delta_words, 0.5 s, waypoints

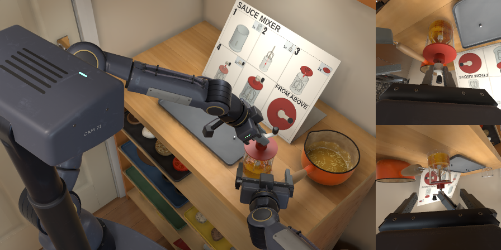R 201 913 620, 15 38 92, -99 0 16, 110. L 208 900 725, 61 79 10, -16 0 99, 23. Base. Camera 1065, 0 76 65, 100 0 0

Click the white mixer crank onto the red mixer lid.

R right 0 L left 1 down 1 tipaway 0 close 23 B500500500
